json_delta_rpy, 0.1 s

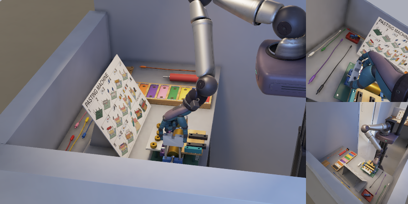R 433 157 157, -1 22 -98, 100 -1 -1, 49, tips 16 2 125, 15 87 125, 6 45 63, -10 42 56, -22 41 51. Base. Camera 221 1437 1156, 18 -82 -54, -98 -20 -3

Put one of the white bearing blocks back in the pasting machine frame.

{"arm": {"position": {"x": -0.9, "y": -1.5, "z": -0.1}, "rotation": {"roll": 0.1, "pitch": -0.4, "yaw": -1.0}, "grip": 0.35}}
